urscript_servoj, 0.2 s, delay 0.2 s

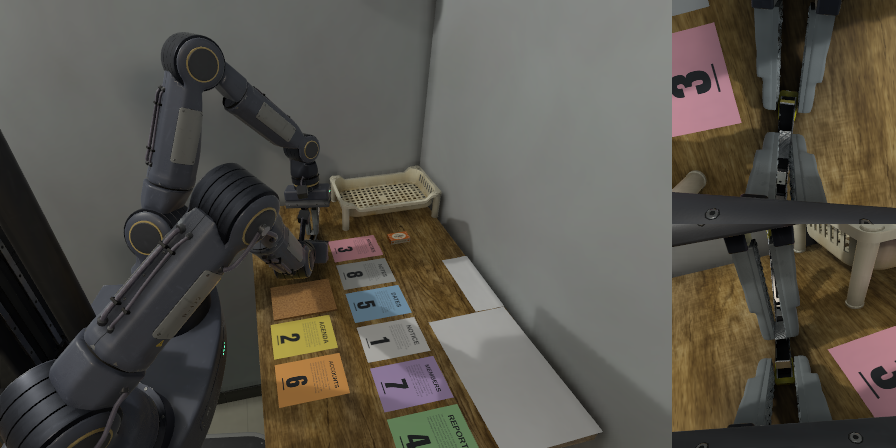R joints -45 68 5 94 137 26 8, 357 344 935, 13 88 -47, 99 -14 0, 16. L joints -8 19 -47 112 8 45 40, 362 387 952, 6 -13 -99, -99 14 -8, 9. Torso joints 546. Base. Camera 406 -495 1572, 2 82 -57, 100 -4 -3
servoj([-0.7860, 1.1953, 0.0915, 1.6434, 2.3906, 0.4478, 0.1317]) # right
rq_move(217) # right
servoj([-0.1415, 0.3305, -0.8168, 1.9510, 0.1366, 0.7803, 0.7030]) # left
rq_move(235) # left
set_torso([0.546])
set_base([0.000, 0.000, 0.0000])

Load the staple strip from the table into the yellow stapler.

servoj([-0.7870, 1.1947, 0.0909, 1.6438, 2.3916, 0.4476, 0.1313]) # right
rq_move(226) # right
servoj([-0.1656, 0.3849, -0.8294, 1.9010, 0.1031, 0.8519, 0.7551]) # left
rq_move(241) # left
